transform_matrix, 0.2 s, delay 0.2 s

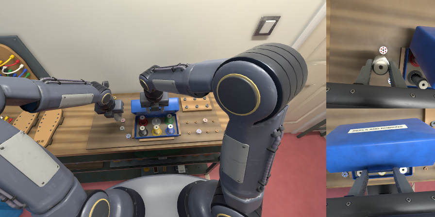R 437 3 177, 15 0 -99, 0 -100 0, 50. L 464 199 124, 26 0 -96, 0 -100 0, 32. Base. Head -4 53. Camera 46 -4 716, 59 -4 -80, -7 -100 0
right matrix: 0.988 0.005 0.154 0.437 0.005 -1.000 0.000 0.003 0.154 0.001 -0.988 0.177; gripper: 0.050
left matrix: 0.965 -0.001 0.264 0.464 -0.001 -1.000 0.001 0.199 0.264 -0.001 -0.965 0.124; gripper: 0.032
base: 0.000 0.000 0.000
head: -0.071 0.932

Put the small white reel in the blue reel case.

right matrix: 1.000 0.003 0.028 0.510 0.003 -1.000 -0.004 0.004 0.028 0.004 -1.000 0.193; gripper: 0.040
left matrix: 0.965 0.001 0.262 0.459 0.001 -1.000 0.002 0.201 0.262 -0.002 -0.965 0.124; gripper: 0.000
head: -0.068 0.930
